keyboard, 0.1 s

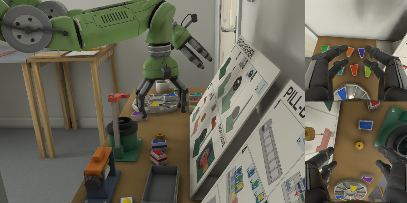R 11 307 787, 1 100 0, -98 1 -20, 93, tips 18 -55 147, 18 55 147, -18 55 147, -18 -55 147. L 164 228 1023, 71 70 -5, -7 0 -100, 34, tips 18 25 147, 18 -25 146, -18 -25 146, -18 25 146. Base. Camera 1197, -2 34 94, 100 5 0

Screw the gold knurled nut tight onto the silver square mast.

R> a2 f1 s1 q1
